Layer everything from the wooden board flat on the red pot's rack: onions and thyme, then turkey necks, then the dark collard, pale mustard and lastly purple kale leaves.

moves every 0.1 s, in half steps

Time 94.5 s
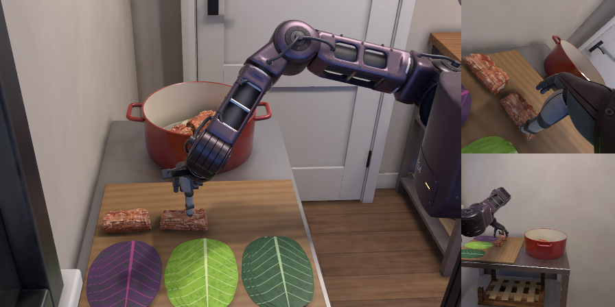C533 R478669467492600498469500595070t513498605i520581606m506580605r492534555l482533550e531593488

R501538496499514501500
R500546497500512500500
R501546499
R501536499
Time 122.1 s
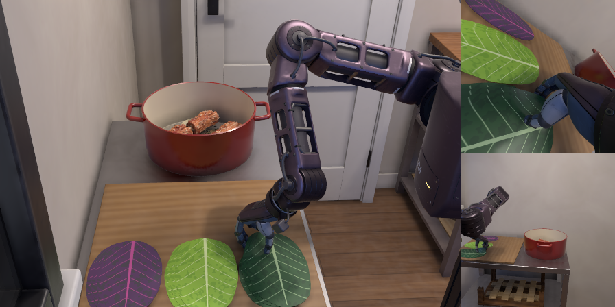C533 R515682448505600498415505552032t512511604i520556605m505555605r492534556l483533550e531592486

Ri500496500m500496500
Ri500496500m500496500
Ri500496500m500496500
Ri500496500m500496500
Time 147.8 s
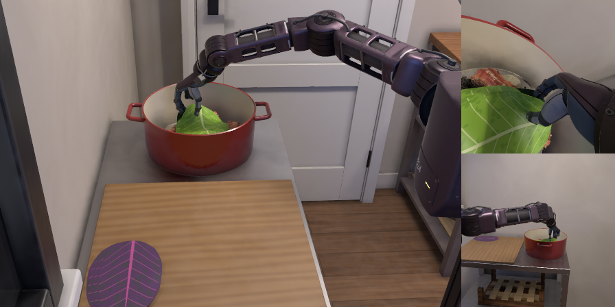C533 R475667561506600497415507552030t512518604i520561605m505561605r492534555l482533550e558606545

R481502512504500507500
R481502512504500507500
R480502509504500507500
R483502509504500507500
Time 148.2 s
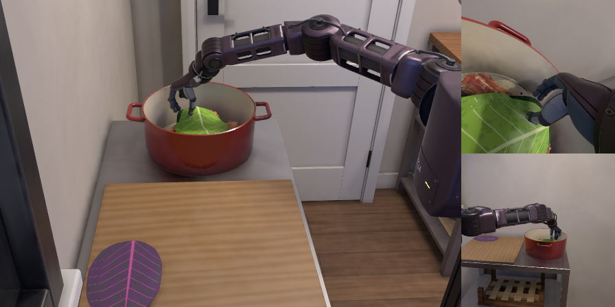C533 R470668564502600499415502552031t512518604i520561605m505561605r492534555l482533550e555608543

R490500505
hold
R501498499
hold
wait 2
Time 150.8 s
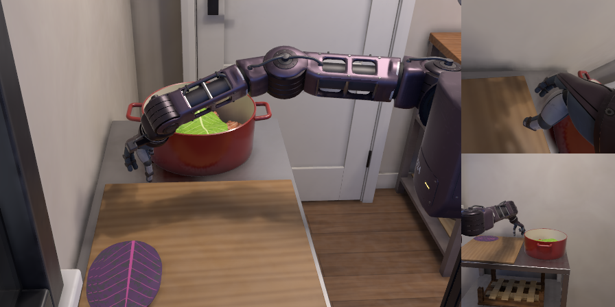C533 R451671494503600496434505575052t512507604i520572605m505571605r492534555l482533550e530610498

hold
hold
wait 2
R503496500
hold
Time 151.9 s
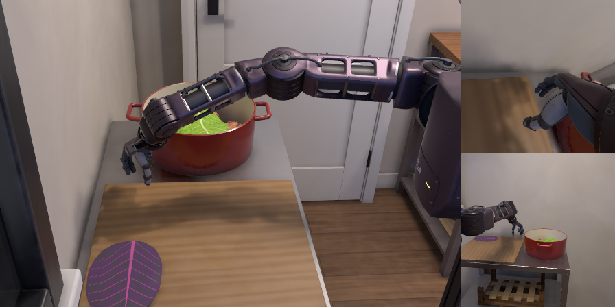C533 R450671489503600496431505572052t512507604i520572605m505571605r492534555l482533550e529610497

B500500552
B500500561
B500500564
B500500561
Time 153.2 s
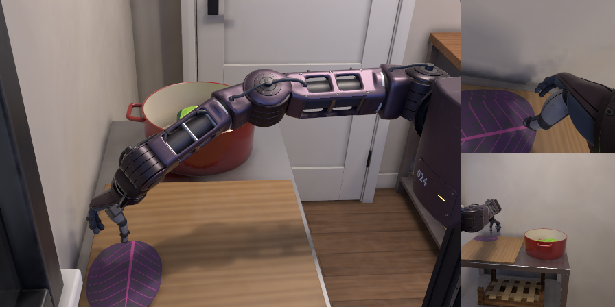C533 R444671442504600497415505552052t512507604i520572605m505571605r492534555l482533550e518610470

R497546494
R497558494
R500550494
R501530499
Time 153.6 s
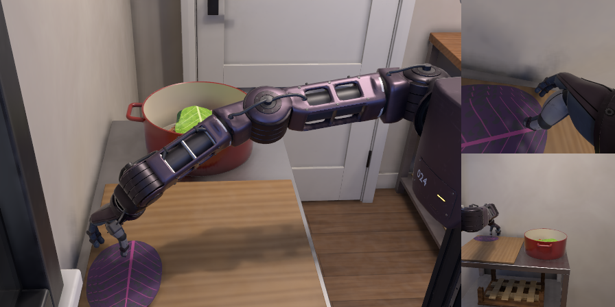C533 R443679442504600497415505552052t512507604i520572605m505571605r492534555l482533550e519618465

R501510499500500500500
R503500500
hold
hold
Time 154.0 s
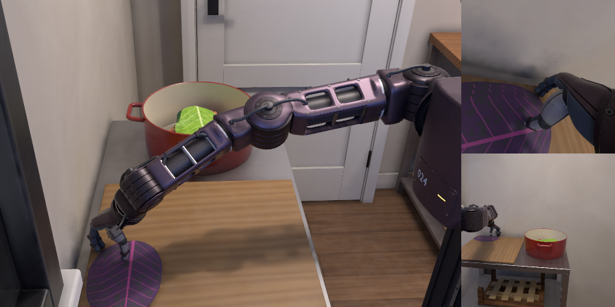C533 R443682442504600497415505552052t512507604i520572605m505572605r492534555l482533550e519619464

hold
R503500500
R503502500
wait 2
Rt500506500i500495500m500495500
hold
Rt500506500i500495500
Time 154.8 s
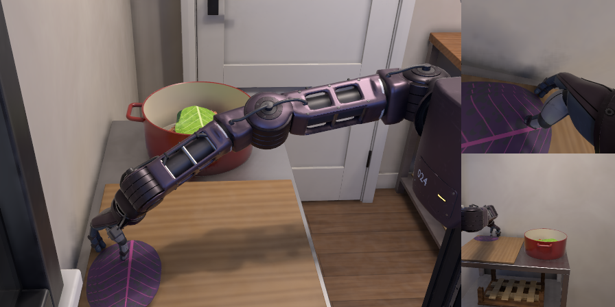C533 R443682442504600497415505552045t512511604i520568605m506568605r492534555l482533550e519619464

R503502497t500505500i500495500m500495500
Ri500495500m500495500
Rt500504500i500495500m500495500
Rt500504500i500495500m500495500
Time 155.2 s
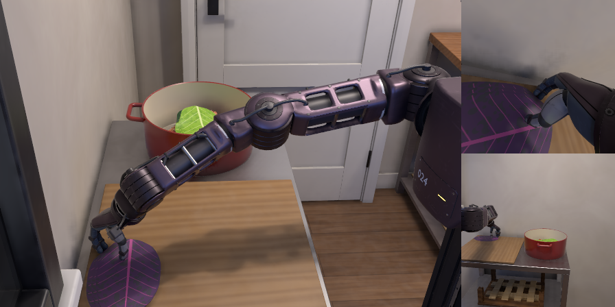C533 R443682442504600497415505552038t512513604i520564605m506563605r492534555l482533550e519619464

Rt501505500i500495500m500495500
Ri500495500m500495500
R503504500t501500500i500495500m500495500
Ri500495500m500495500
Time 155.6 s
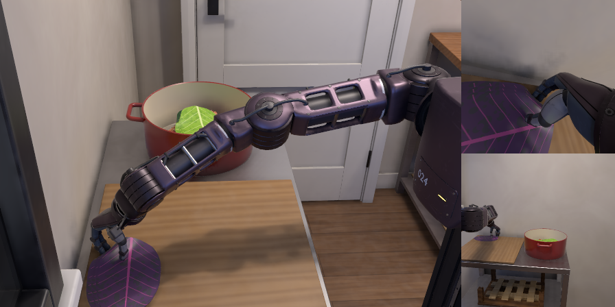C533 R444682442505600497415506552033t512513605i520559605m506558605r492534555l482533550e519619464

Ri500495500m500495500
R501502499i500495500m500495500
Ri500494500m500495500
Ri500494500m500495500
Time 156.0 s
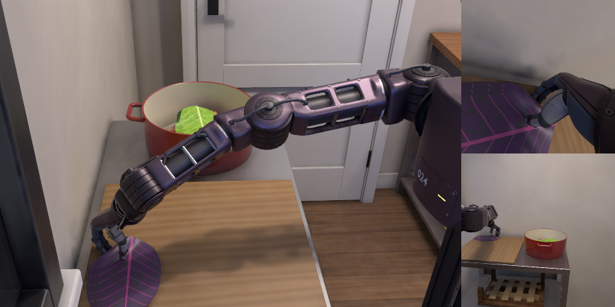C533 R443682442505600497415505552028t513512605i520553606m506551605r492534555l482533550e519619464

R503504497i500494500m500495500
Ri500494500m500495500
Ri500493500m500494500
Ri500493500m500494500
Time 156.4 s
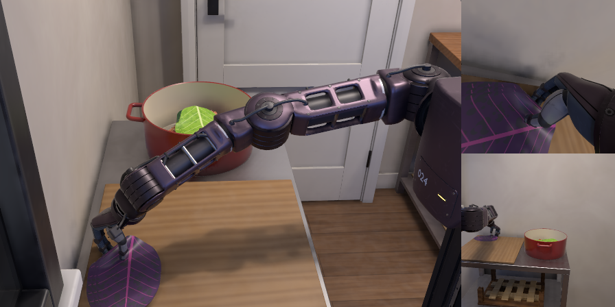C533 R443682442504600497415505552022t513512605i521547606m506545606r492534555l482533550e519619464

R503504497i499492499m500494500
Ri499492498m500494500
R503502497t500508500i499496499m499498499
Rt501514498i499496498m499496497r500500498l500500498
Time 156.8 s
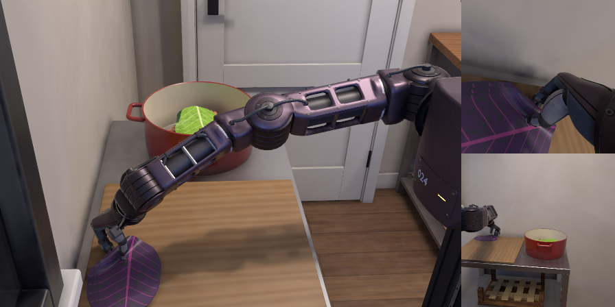C533 R444682442505600497415506552014t512513605i520539605m505540605r492534555l482533550e519620464

Rt501519497i498495498m499495496
R500504500t501518497i498494498m499494497r500500497l501500498
Rl501500498
Rt502514497i499496498m500496499r500500498
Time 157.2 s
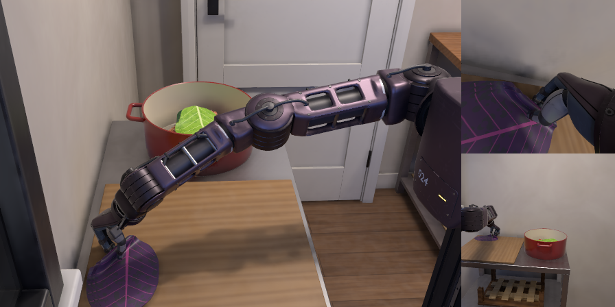C533 R444682442505600497415506552004t512520604i519537604m504536603r492534552l483533548e519620464

Rm500495499r500500498l500500498
Rr500500498l500500498
R501498499500500500500t501515497r500500498
R500488500r500500498l500500498
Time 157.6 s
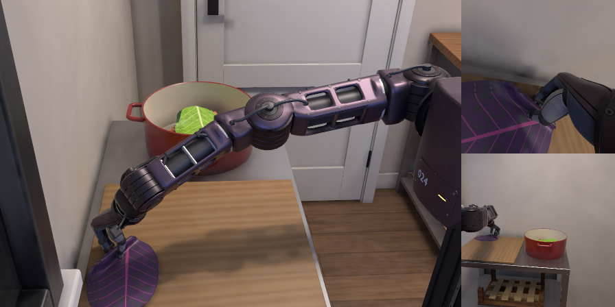C533 R444682442505600497415506552003t513520604i520537604m505536605r492534550l482533546e519619464

R501474501501500501500r500500498
R507460501t501515496r500501498l500501498
R513450501
R521436504
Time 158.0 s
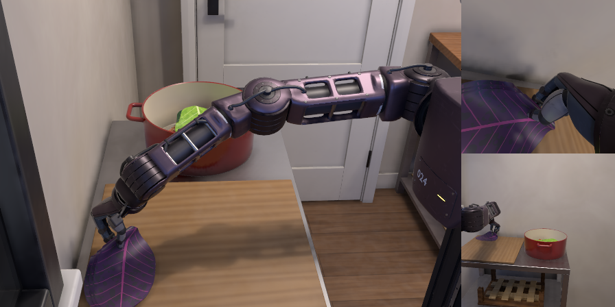C533 R445674442504600497415505552003t513521604i520537604m505536605r492535548l482534543e518614468

R526420505r499501499l500501499
R530408509
R531404510e506428544
R530406515500498500500r500501499e513420539
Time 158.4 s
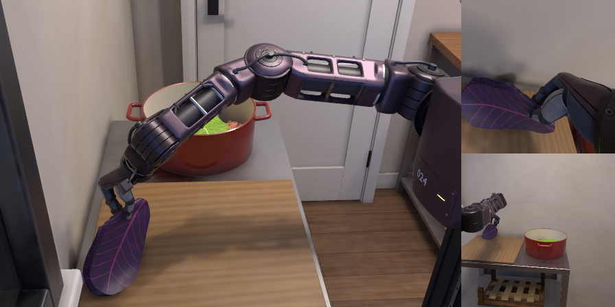C533 R449659444504600497415505552003t513521604i520537604m505536605r491535547l482535543e518601478

R530406520500496500500e517420540
R531406534500492500500e523426554
R531402549501488501500e530426564
R530404564501484501500e538430574
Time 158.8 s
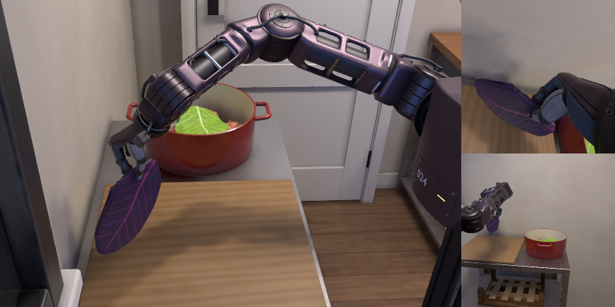C533 R456638452503600498411503546003t513521604i520537604m505536605r491536547l482535543e522585489

R532406571501482501500
R534422581501482501500
R537436592503484503500
R540460603501486501500
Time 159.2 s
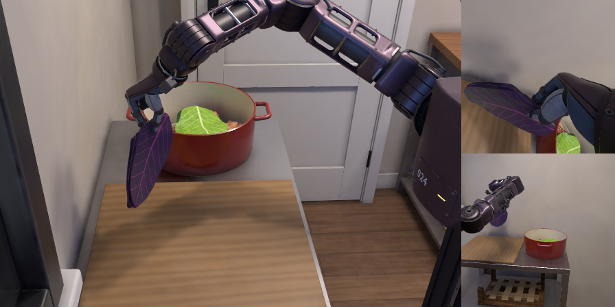C533 R462623470501600499407501536003t513521604i520537604m505536605r491536547l482535543e531577507

R544478608501488501500e558504604
R545490610501490501500e564516601
R544496608501490501500e562530594
R540500601501492501500e559536583
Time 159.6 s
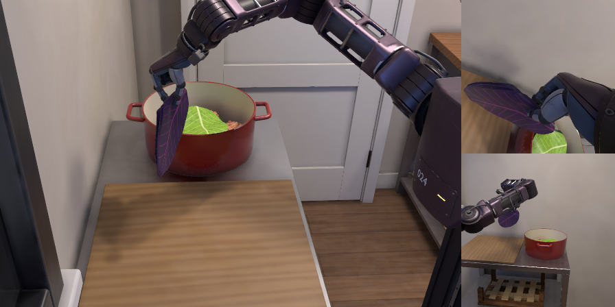C533 R470622492500600500404500528003t513521604i520537604m505536605r491536547l482535543e543580527

R535500588501494501500
R528498570500494500500
R520498549501496499500
R512498525
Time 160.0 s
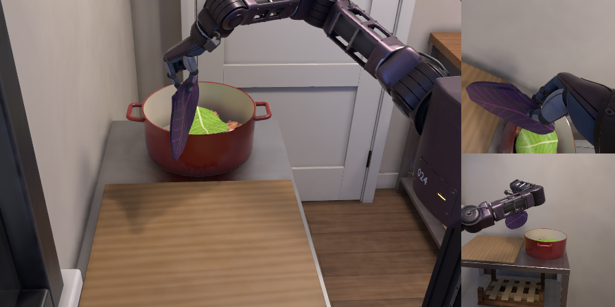C533 R475622504499600500403499525003t513521604i520537604m505536605r491536547l482535543e552586539

hold
hold
hold
hold
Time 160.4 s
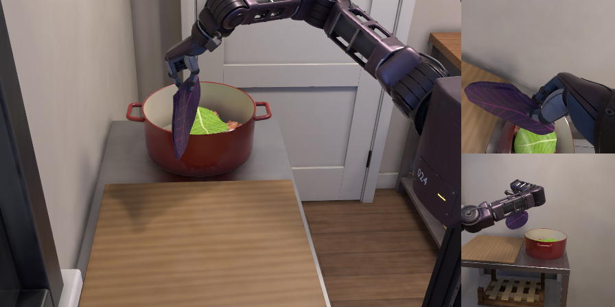C533 R475622505500600500403500525003t513521604i520537604m505536605r491536547l482535543e553587539

R501500499
hold
R500500497
hold
hold
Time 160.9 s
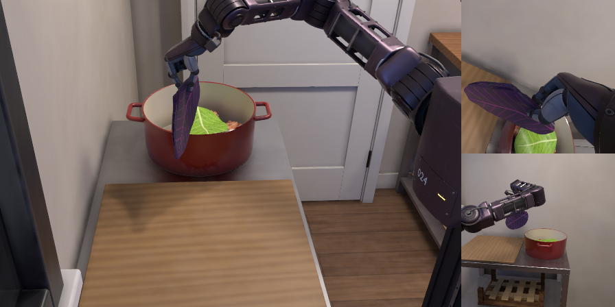C533 R475622505500600500403500525003t513521604i520537604m505536605r491536547l482535543e553587539

hold
B500500498
B500500488
B500500470
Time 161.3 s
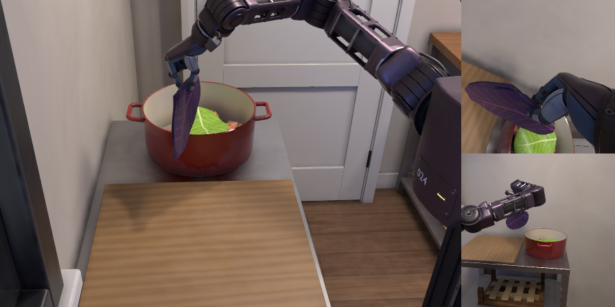C533 R476622507500600501404500526003t513521604i520537604m505536605r491536547l482535543e554587540

B500500453
B500500441
B500500436
B500500437
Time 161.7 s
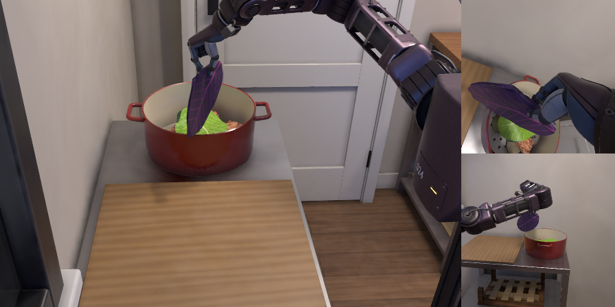C533 R486622526500600500408500539003t513521604i520537604m505536605r491536547l482535543e570587549

B500500445
B500500459
B500500477
hold
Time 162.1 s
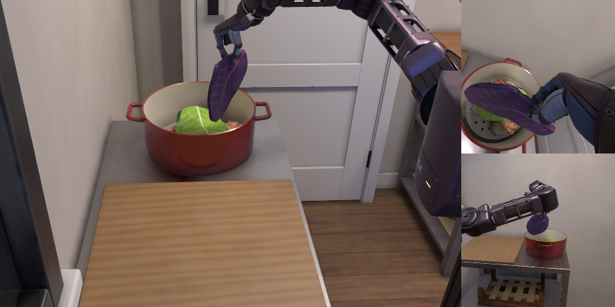C533 R500622546500600500415500553003t513521604i520537604m505536605r491536547l482535543e584587555

hold
hold
hold
hold
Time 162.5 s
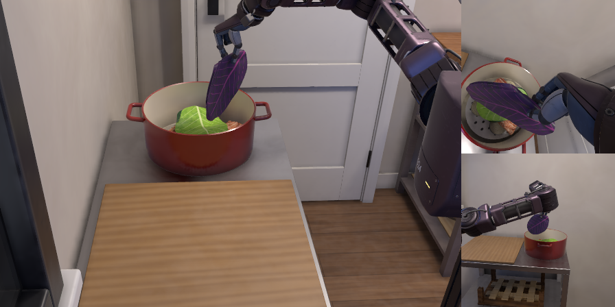C533 R500622545500600501415500552003t513521604i520537604m505536605r491536547l482535543e584587555

hold
hold
hold
hold
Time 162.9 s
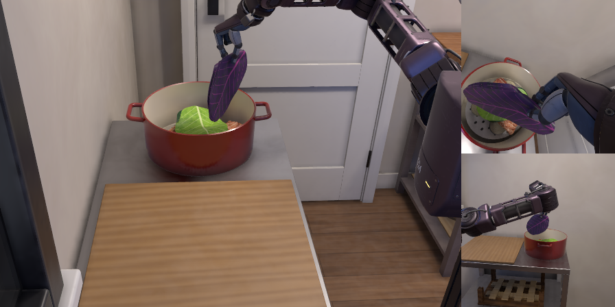C533 R500622546500600501415500552003t513521604i520537604m505536605r491536547l482535543e584587555

R503522497
R503546497
R499570501
R493576504499498499500
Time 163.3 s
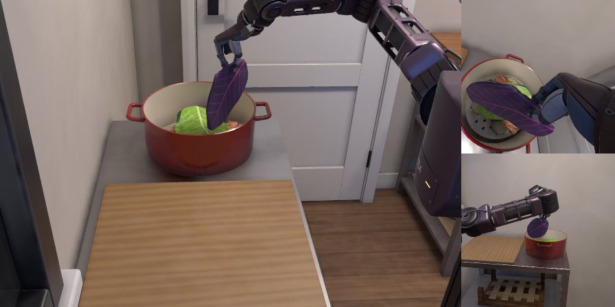C533 R500630546500600501415500552003t513521604i520537604m505536605r491536547l482535543e584590556

R483574512497498497500
R472562518497500497500
R463552522496500496500e467524494
R457548523497500494500e456524489
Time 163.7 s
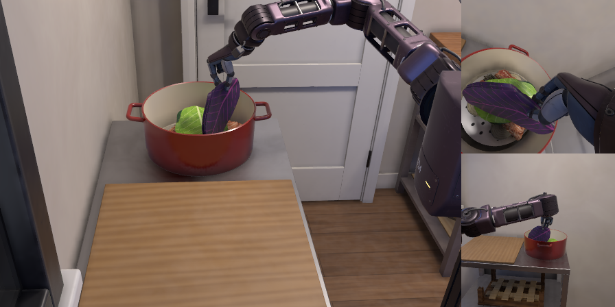C533 R496642549502600499415502552003t513521604i520537604m505536605r491536547l482535543e579594555

R458548524497500494500
R458548524498500496500
R458548524496500496500
R460548525497500497500
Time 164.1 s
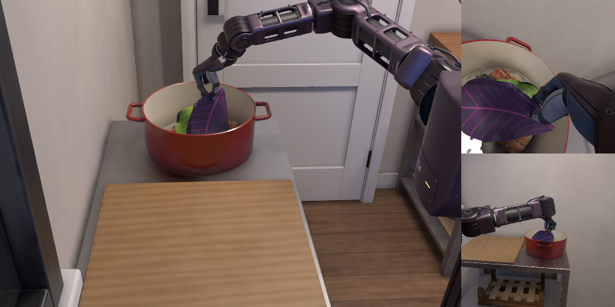C533 R486653554507600496415508552003t513521604i520537604m505536605r491536547l482535543e570598552

R464544521498500496500
R469538518
R474532514
R479526513m499496497
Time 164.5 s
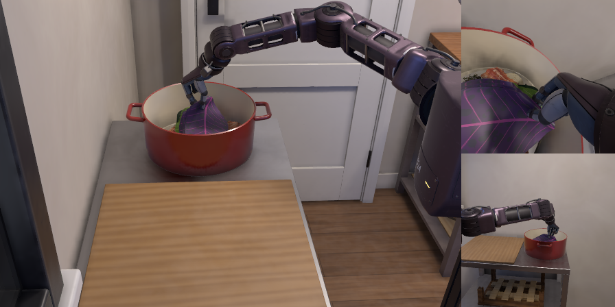C533 R479662558509599495415511552003t513521604i520537604m505536605r491536547l482535543e562602548

R488516507t501511498i500502500m500502499r500500501l500500501
Rt500503499i501513502m500515500r500498505l501498505
R501500496t500497500i501521502m500519501r500499506l501498504
R503500497t499494500i499519501m500521500r500498507l501498506
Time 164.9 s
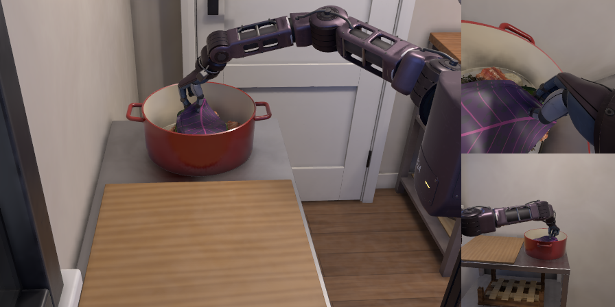C533 R477664559509599495415510552012t513524604i521548605m505548605r492535551l482533546e560603546

Ri499513500m500513500
R501500499m500506500l500500502
R503500497l500500501
R500502497
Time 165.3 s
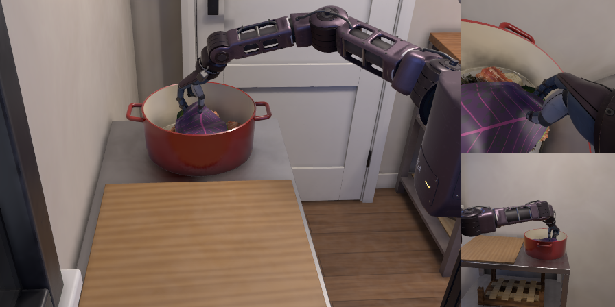C533 R477665559509599495415510552030t512518604i520561605m505561605r492534555l482533550e560603546

R493502504500500503500
R483502509503500506500
R478502512504500507500
R478502512506500508500
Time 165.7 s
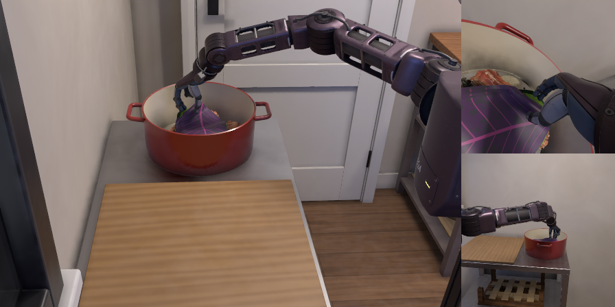C533 R474665561506600496415507552031t512518604i520561605m505561605r492534555l482532550e558605545

R478502512506500508500
R479502513506500508500t500505501i500494500m500495500
R482502513506500508500
R486502512506500511500t500505500i500494500m500495500
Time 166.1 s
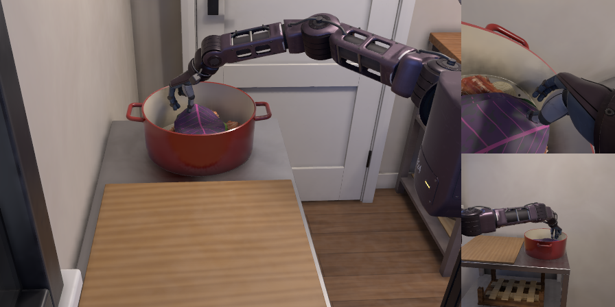C533 R470666564501600500414501552024t512520605i520557606m505557605r492534555l482532550e555607543

R492506512505500510500t500506500i500496500m500495500
R496508510506500508500t501506498i500497499m500498499
R497512506504500507500t500503500i500498500m500498500
R500514503t500503499i500497499m500498499
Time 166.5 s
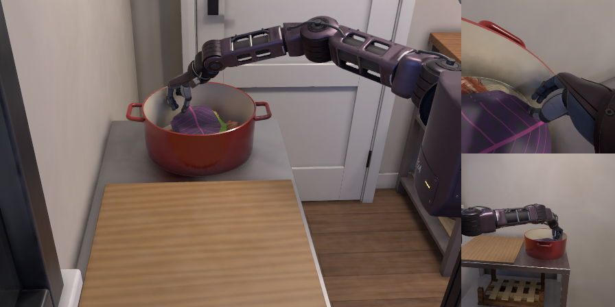C533 R468668567495600503415494552014t513526604i520553605m505554605r492534555l482532550e555609543

R501510501t500498500i500501500m500501500
Rt500504499i500498499m500498499
Rt500499501i500501501m500500501e498494496
R503498497
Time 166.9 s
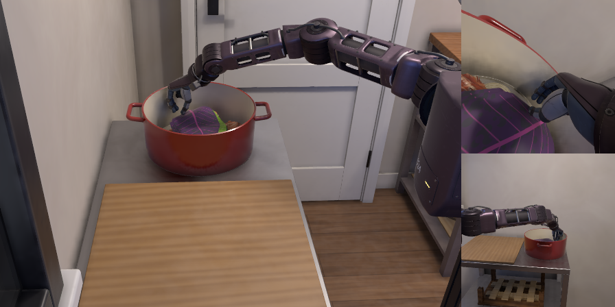C533 R468670567494600503415493552012t513528604i520551605m505552605r492534555l482532550e555609543

hold
hold
hold
R503470497
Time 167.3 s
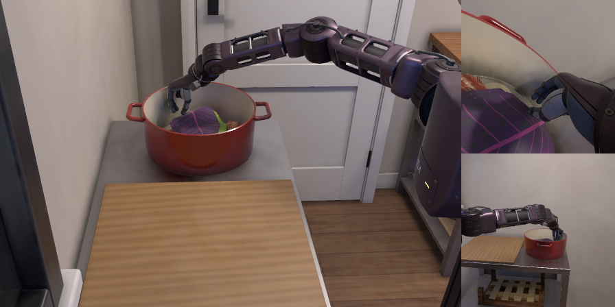C533 R468669567494600503415493552014t513526605i520552606m505553606r492534555l482532550e555609542

R503440497t500495500i500505500m500505500
R501408499499500501500t500483500i500517500m500517500
R503394500493500502500t500473500i500527500m500527500
R504384498487500502500
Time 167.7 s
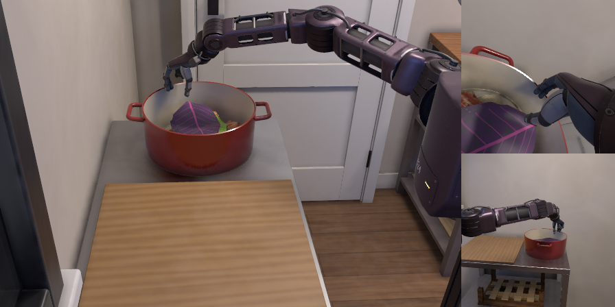C533 R468651567494600500415494552053t513507605i520573606m505573606r492534555l482532550e557602544

R510386493482500502500i500513499m500513499
R523398472482500502500e524454512
R541414451486500500500e547450523
R557434427492500500500e565460533
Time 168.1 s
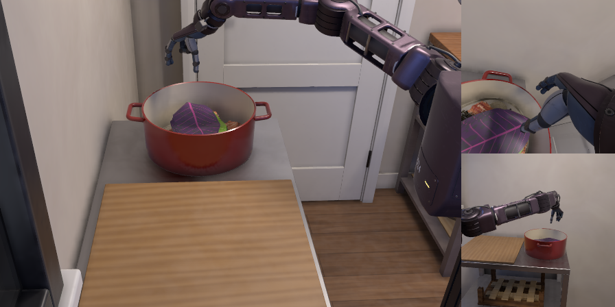C533 R471634562493599490415499552069t513498605i520580605m505580605r492534555l482532550e562594546

R567452417e569476535
R569468411e562486531
R571474407499500499500e552492524
R572476406e547494520
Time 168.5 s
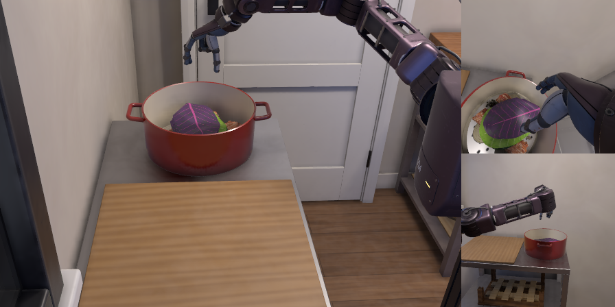C533 R487626544492599489415499552069t513498605i520580605m505580605r492534555l482532550e575590552

R572476409e539494514
R571476410e530492509
R565478413e523490505
R554482428e516486501
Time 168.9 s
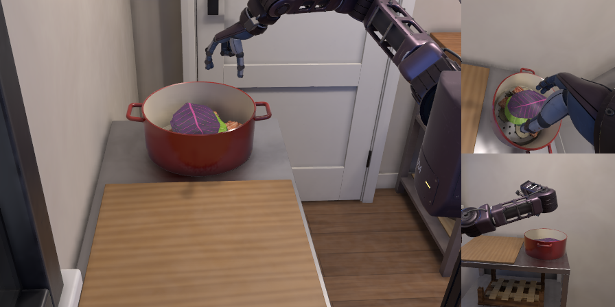C533 R499622529492599489415499552070t513498605i520580605m505580605r492534555l482532550e581588555

R539486446e513480498
R523494470e508484497
hold
hold
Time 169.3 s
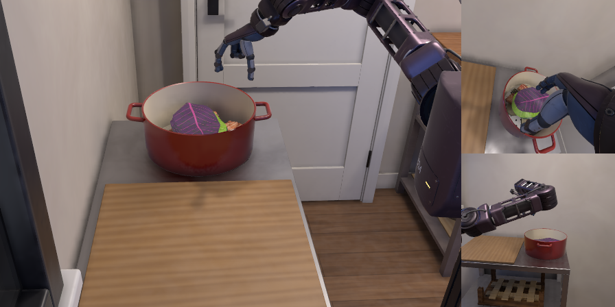C533 R504620522493599488415500552070t513498605i520580605m505580605r492534555l482532550e583585554

hold
hold
hold
R500498497
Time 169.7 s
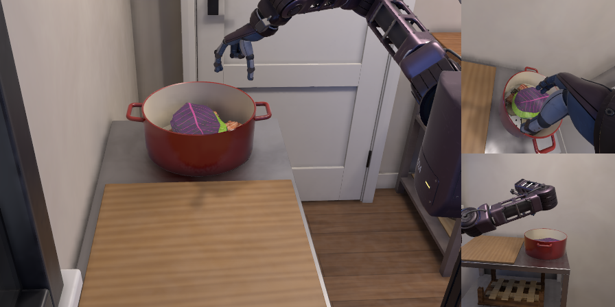C533 R504620522493599488415500552070t513498605i520580605m505580605r492534555l482532550e583585554

hold
hold
hold
